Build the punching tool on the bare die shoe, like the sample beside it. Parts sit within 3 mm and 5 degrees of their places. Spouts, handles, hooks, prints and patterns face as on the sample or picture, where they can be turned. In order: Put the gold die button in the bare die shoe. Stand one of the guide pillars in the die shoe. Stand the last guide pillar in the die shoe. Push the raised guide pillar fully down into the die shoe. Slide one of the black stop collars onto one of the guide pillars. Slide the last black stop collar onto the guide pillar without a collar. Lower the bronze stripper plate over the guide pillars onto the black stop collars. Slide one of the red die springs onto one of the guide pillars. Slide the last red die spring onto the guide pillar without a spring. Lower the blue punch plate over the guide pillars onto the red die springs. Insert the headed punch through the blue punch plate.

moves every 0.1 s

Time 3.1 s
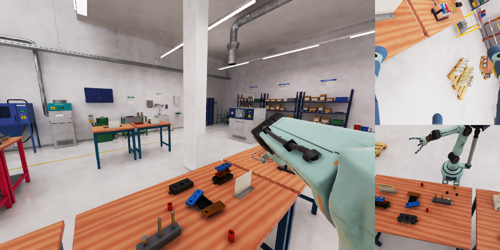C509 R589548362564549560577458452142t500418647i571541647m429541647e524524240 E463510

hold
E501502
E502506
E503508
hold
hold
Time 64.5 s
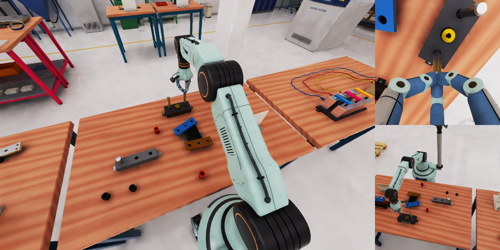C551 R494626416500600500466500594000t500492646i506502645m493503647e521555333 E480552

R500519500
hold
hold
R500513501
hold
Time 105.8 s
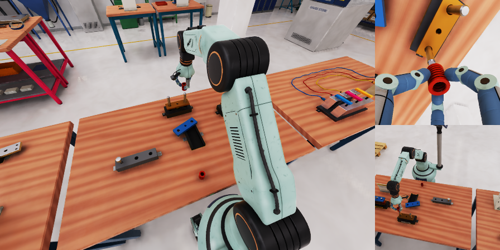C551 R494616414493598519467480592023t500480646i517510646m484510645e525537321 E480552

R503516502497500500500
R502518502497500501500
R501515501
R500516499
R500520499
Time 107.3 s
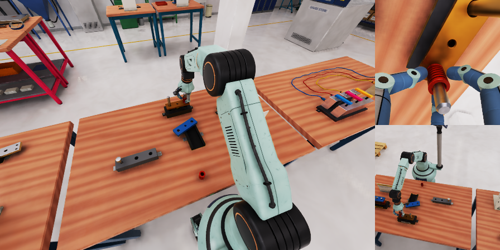C551 R495641415492598515467483593034t500474646i521512646m479512646e524546328 E480552

Rm496502501
R500492500
R500480500
R500466499t500500501
R500457498t500497501i503502501m497502500
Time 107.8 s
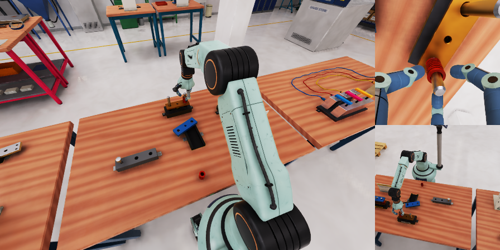C551 R495635415492598515467483593042t500471646i525514646m475514647e524543325 E480552

R502460486504500501500t500496501i504502501
R504475469509499502500t500496500
R506491456512498502500i502501500
R507505450513498502500
R507513448511498502500
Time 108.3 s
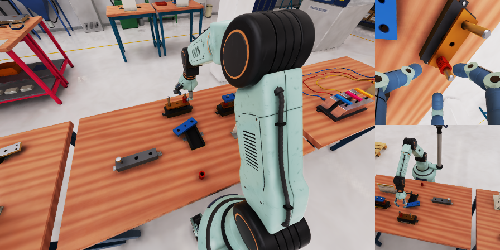C551 R497622398488594532466466588050t500467647i529516647m472516647e529522305 E480552

R507516448507498502500
R507516449
R506515449499498500500
R506514450496498499500
R507514450494498498500
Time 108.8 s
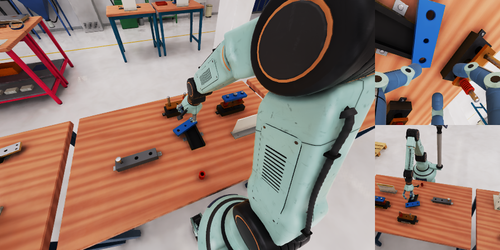C551 R500629370486592537464461584050t500467647i529516647m472516647e533512287 E480552

R506514451493498498500
R506515451493498497500
R506514451492498497500
R506514451491498497500
R506514451491498497500
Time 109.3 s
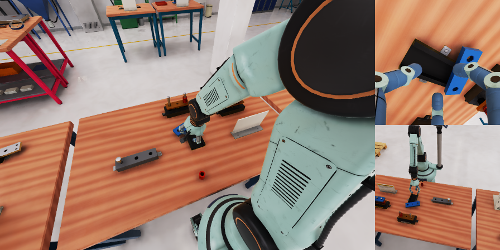C551 R504637342489597524459474587050t500467647i529516647m472516647e535509277 E480552

R505513455491498496500
R505510463491498496500
R503507475493498498500
R501504486496499499500
R500501496498500499500
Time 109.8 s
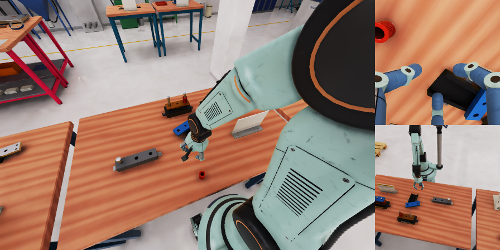C551 R506642324494599512455487588050t500467647i529517647m472516647e536508274 E480552

R500500500
hold
hold
B494500500
B480500500
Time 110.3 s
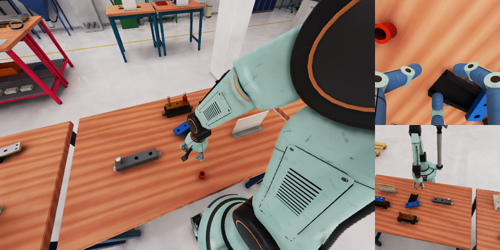C551 R506642324494599511455488588050t500467647i529517647m472516647e536508274 E480552

B464500500
B454499501
B453499501
B462500500
B477500500
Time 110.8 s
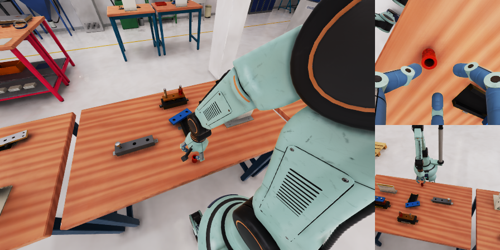C551 R506642325494599511455487588050t500467647i529516647m472516647e535508276 E480552

hold
hold
hold
hold
hold
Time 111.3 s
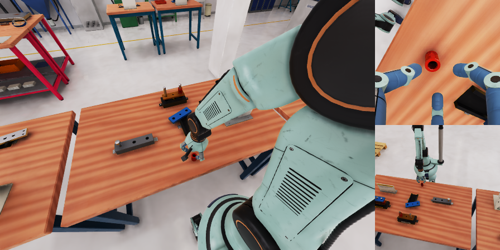C551 R506642324494599510455488588050t500467647i529517647m472516647e536508274 E480552

hold
hold
R500509500498500499500
R501518499496500498500
R501524500495500497500
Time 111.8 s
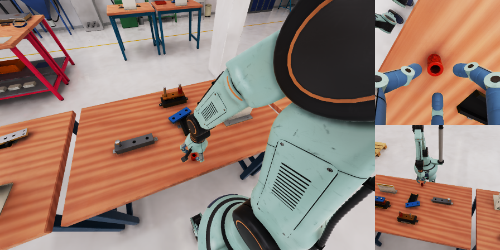C551 R506645324495600508455490589050t500467647i529517647m472516647e533509279 E480552

R501525500496500497500
R500522500497500498500
R500516500498500499500t500506500i494497500m506497500
R500509500499500500500t500512500i489494500m511494500
R500503500t500512500i489494500m511494500
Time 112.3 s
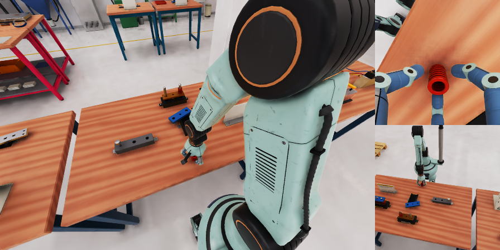C551 R507656323499600502455498589044t500470647i526515647m474515647e527515290 E480552

Rt500509500
Rt500505498i493496497m507496497
Rt500509496i488493494m512493494
Rt500514493i481489489m519489489
Rt500515493i481489489m520489489
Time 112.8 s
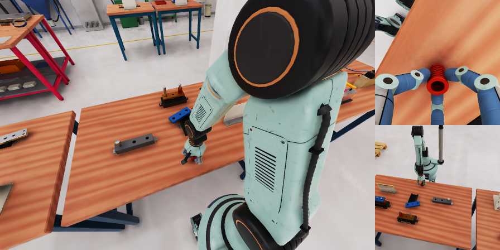C551 R507656323499600502455498589023t500480646i517510646m483509646e527515290 E480552

R500500500
R500499500m519490489
R500497500
R500493500
R500488500
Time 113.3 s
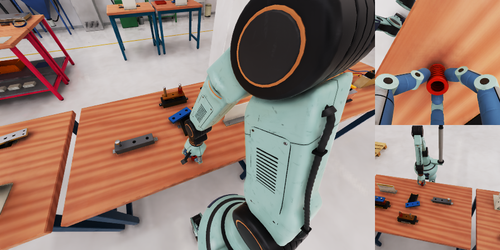C551 R507655323499600502455498589023t500480646i517510646m484509646e528514289 E480552

R500483500
R500478499
R500479500
R500484500
R500490500
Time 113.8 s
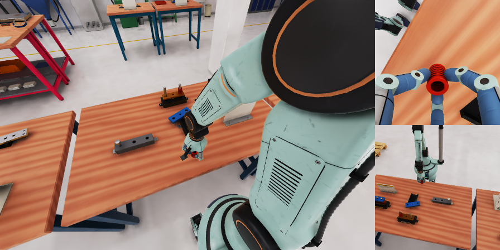C551 R507646324499600502455497589023t500480646i517510646m484509646e533510280 E480552

hold
hold
hold
hold
R495496511503500502500
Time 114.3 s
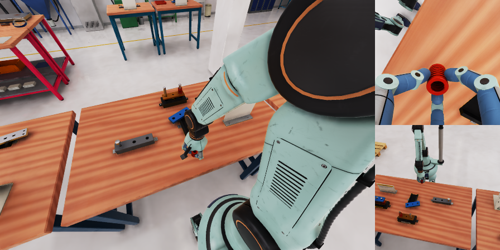C551 R507644324499600503455497589023t500480646i517510646m484509646e533509279 E480552

R490492523507501504500
R485488534510502505500
R482486541513502507500
R480485545513502507500
R480484546512502507500
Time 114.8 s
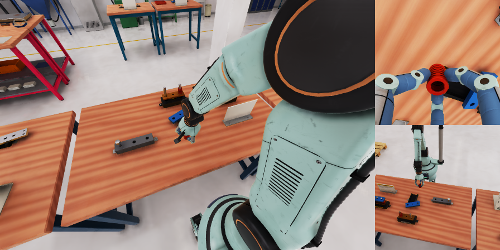C551 R497637346488597523459474588023t500480646i517510646m484509646e533510280 E480552

R479484547510502506500
R479484547508502504500
R479484547505502503500
R479484547501502501500
R479483549497502499500
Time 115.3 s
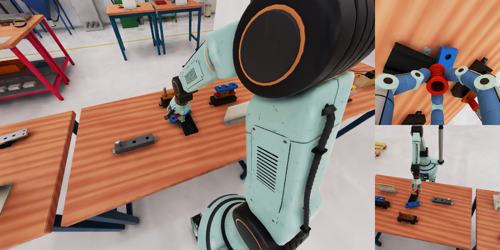C551 R486629370484593532464464586023t500480646i517510646m484509646e528514290 E480552

R478483549494502497500
R477483550490502495500
R477484550487502494500t500515493i483489490
R480485545488502494500
R483487538489502495500
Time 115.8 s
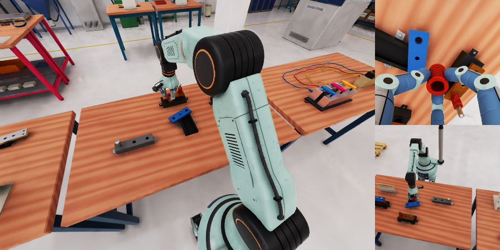C551 R475620395494599513465486593022t500481646i517509646m484509646e517532313 E480552

R486488532491501496500
R488491526493501496500
R492494518496501497500
R496497508
R499498502500500500500
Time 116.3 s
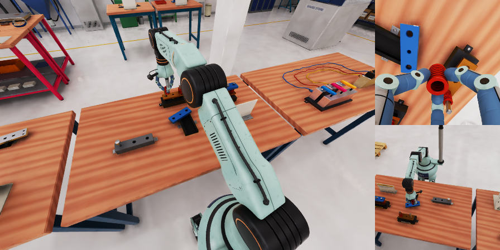C551 R470616406500600501466500594022t500481646i517509646m484509646e510555328 E480552

hold
hold
R500499500
B504500500
B516500500
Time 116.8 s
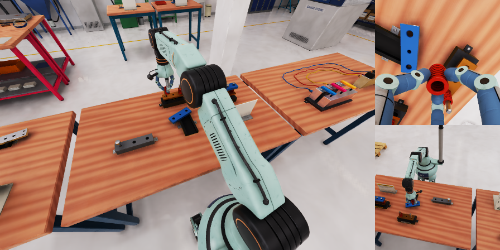C551 R470616407500600501466499594022t500481646i517509646m484509646e509556329 E480552

B531500500
B543500501
B548500501
B543499501
B531499500
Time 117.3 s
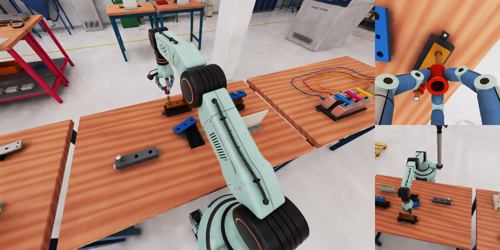C552 R470617406501600500466500594022t500481646i517509646m484509646e511556326 E480552

B513500500
hold
hold
hold
hold
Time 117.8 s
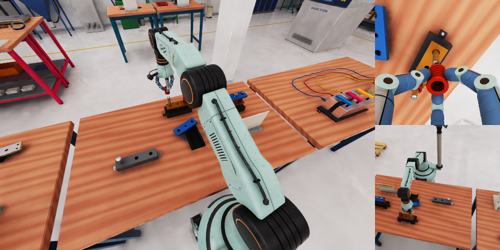C551 R470616407500600501466499594022t500481646i517509646m484509646e509556329 E480552

hold
hold
hold
R502507499499500500500
R503515499
